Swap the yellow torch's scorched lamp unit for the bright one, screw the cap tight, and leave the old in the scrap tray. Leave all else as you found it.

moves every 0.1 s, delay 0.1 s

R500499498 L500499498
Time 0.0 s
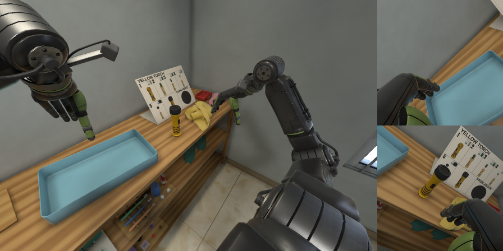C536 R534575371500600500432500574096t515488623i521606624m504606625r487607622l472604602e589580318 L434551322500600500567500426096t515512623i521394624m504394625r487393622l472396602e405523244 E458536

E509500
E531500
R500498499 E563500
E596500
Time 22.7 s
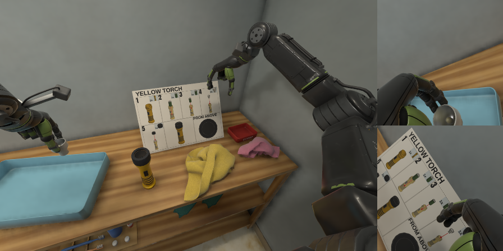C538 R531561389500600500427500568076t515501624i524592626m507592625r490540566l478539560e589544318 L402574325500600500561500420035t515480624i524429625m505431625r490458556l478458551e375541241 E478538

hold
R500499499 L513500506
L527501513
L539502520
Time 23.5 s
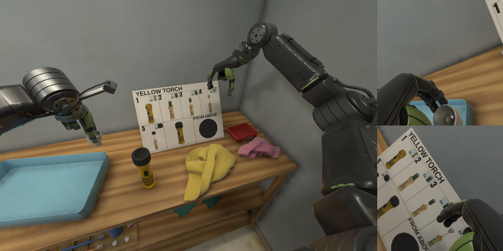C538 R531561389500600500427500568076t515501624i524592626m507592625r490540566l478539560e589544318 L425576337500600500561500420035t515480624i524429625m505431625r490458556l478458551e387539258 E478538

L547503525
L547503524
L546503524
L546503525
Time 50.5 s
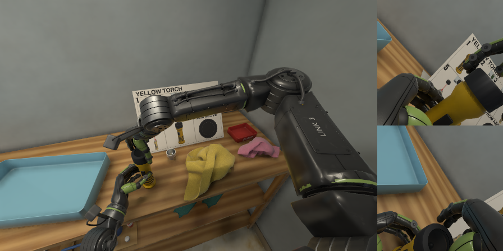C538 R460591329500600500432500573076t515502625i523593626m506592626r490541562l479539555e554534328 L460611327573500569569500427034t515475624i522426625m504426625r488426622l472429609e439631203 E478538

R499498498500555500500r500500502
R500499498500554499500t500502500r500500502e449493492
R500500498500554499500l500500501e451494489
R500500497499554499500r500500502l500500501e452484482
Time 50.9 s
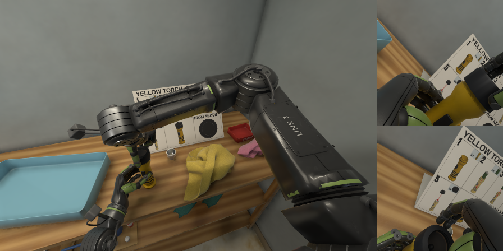C538 R460591330499600500505500600069t515505625i523588626m506589626r490541564l479538558e535531326 L460611327573500569569500427034t515475624i522426625m504426625r488426622l472429609e440631203 E478538

R500500497499553498500t500504500i500496500m500495500r500499502l500501502e455478477
R500498498500554499500t500504500e460487479
R500498498500549499500t500504500m500495500e470511490
R501499499499531499500t500504500i500496500m500495500
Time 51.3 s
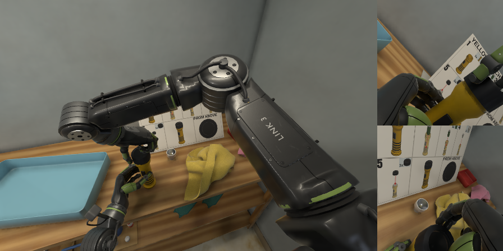C538 R460590330499600501575500566061t515508625i523585626m506585626r490540566l478539560e516525318 L460611327573500569569500427034t515475624i522426625m504426625r488426622l472429609e440631204 E478538

R502500500499515500500t500504500i500496500m500495500e494513501
Rt500504500i500496500m500495500
Rt500504500i500496500m500494500
Rt500499500i500495500m500499500
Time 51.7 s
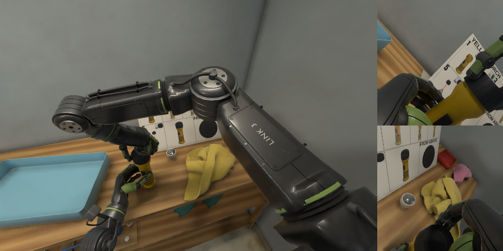C538 R460590329500600500588500548054t515511625i523581626m506580626r490540566l478539560e512531318 L460611327573500569569500427034t515475624i522426625m504426625r488426622l472429609e440631203 E478538

Rt500501500i500499500m500499500
R501499499500494500500t501511499i500497499m500495498r500500498l501500499
R501499499500476500500t501521498i499493499m500491498r500500497l501500497e511489502
R501499500501460500500t501525496i499489499m500488497
R501499500501453501500t501523496i499489499r500500497l501500497
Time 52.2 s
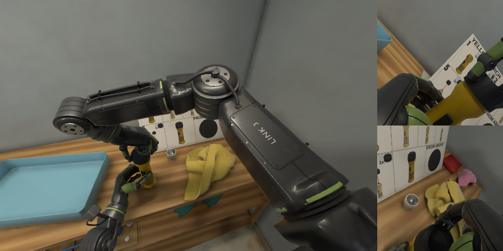C538 R460591329500600500579500561052t515512624i524580625m506579625r490540565l479539559e514529318 L460611327573500569569500427034t515475624i522426625m504426625r488426622l472429609e440631203 E478538

R501499500500452501500t501524496i499487499m500487497r500500497l501500497e533489509
R501499500500451500500i499487498r500500497
R501498500501451500500r500500497l500500498
R501498500501452500500i499488498r500500497l500500498e543499509
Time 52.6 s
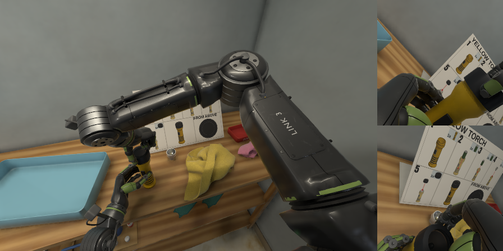C538 R460590329500600500519500598050t515513625i524579626m506578625r491540561l480539555e528524322 L460611327573500569569500427034t515475624i522426625m504426625r488426622l472429609e440631204 E478538

R500499500500452500500
R500498500500452500500r500501498l500501498
R501498500500452501500e543511505
R501498500500454501500
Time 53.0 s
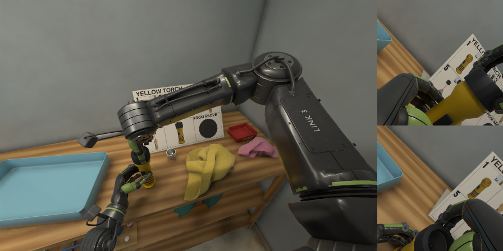C538 R460590329501600500449501586050t515513625i524579626m506578626r491540558l479540553e546526326 L460611327573500569569500427034t515475624i522426625m504426625r488426622l472429609e440631203 E478538

R500498499500455500500r499501499l500501499
R500498499500458500500
R500498499500460501500
R500498499499472501500t500512499i499494500m500493499e506512502
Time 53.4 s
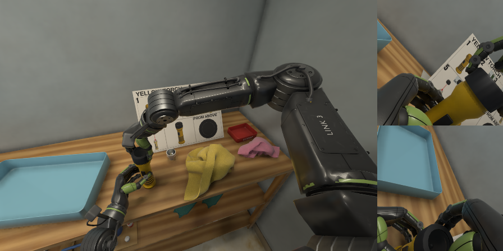C538 R460591329501600501407501536050t515513625i524579626m506578626r490541557l479541552e558532327 L460611327573500569569500427034t515475624i522426625m504426625r488426622l472429609e440631203 E478538

R500498500499491501500t500499500i500499500m500499500r501500500l500499500
R500498499499511500500t500498500i500502500m500502500
R500499499500527500500t500496500i500504500m500504500e496493499
R500499499500536500500t500491500i500510500m500511500r500499502l500500502e491504502
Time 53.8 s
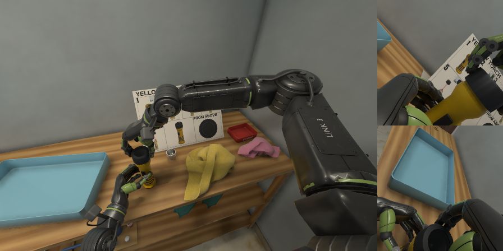C538 R460590329500600500402500520054t515511625i524580626m506580626r491541557l478540552e559534327 L460611327573500569569500427034t515475624i522426625m504426625r488426622l472429609e440631203 E478538

R500500499500543500500t500489499i500512499m500513499l500500503e482515505
R500500499500550500500t500498499i500503499m500504499r499499506l500499503
R500499499500554500500t500501500i500499500m500500499r499500504l501499505
R499499499500554499500
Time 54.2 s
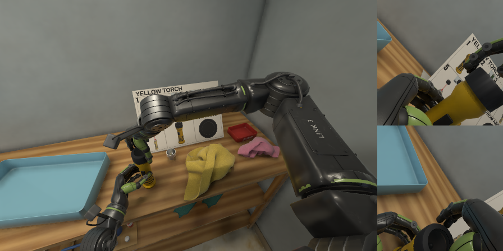C538 R460590329500600500425500566073t515503624i524591625m506591626r491540559l478540554e552536328 L460611327573500569569500427034t515475624i522426625m504426625r488426622l472429609e439631203 E478538

R499499498500554499500r500500502l501500504
R500500498500554499500r500500502l500500502e449495491
R501500497500554499500r500500502e451481484
R501500497499554498500t500502500i500499500m500498500r500500502l500500501e452468476
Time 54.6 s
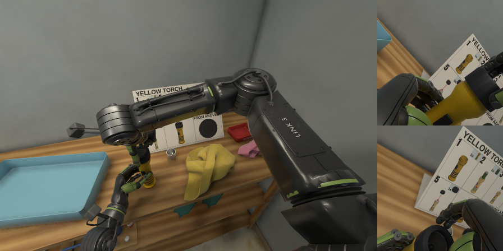C538 R460590329499600500505500600068t515505625i524588626m506589625r490540564l479539559e532533326 L460611327573500569569500427034t515475624i522426625m504426625r488426622l472429609e440631204 E478538

R500499498499554498500t500504500i500496500m500495500e456474474
R500498498500553499500
R500498498500540500500t500504500i500497500m500495500e476517495
R501499499500522500500t500504500i500496500m500495500e490519502
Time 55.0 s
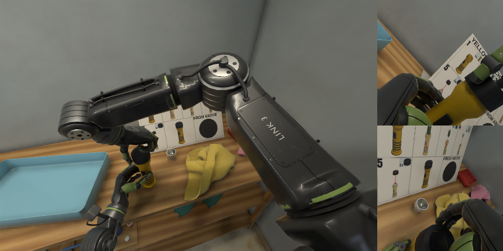C538 R460590330500600500575500566062t515508625i524585626m506585625r490540566l479539560e515525317 L460611327573500569569500427034t515475624i522426625m504426625r488426622l472429609e440631204 E478538

R502500500500494500500t500504500i500496500m500495500e504500502
R501499500500466500500t500504500i500496500m500495500e515473497
R501498499500452500500t500499500i500496500m500501500e525468499 Lt504461483i498523494l499502500
R502498499500448500500i500495500
